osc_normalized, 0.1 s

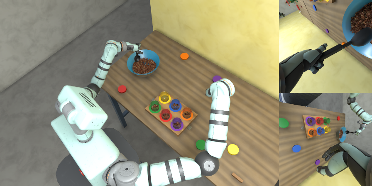R 618 -214 328, 61 -20 -77, -23 88 -41, 26, tips 13 20 104, 17 59 105, 4 59 105. L 627 400 245, 86 38 -34, -37 92 9, 0, tips 55 -80 66, 19 -34 51, 4 -35 46. Base. Camera 58 -500 1292, 26 49 -83, 76 -63 -13

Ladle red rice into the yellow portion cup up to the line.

[0.000, 0.000, 0.000, 0.000, 0.000, 0.000, 0.36, 0.000, 0.000, 0.000, 0.000, 0.000, 0.000, 0.000, 0.000, 0.000, 0.042, 0.121, -0.005, -0.032, 0.008, 0.053, 1.00, 0.000, 0.000, 0.000, 0.000, 0.000, 0.000, 0.000, 0.000, 0.000, 0.000, 0.000, 0.000]
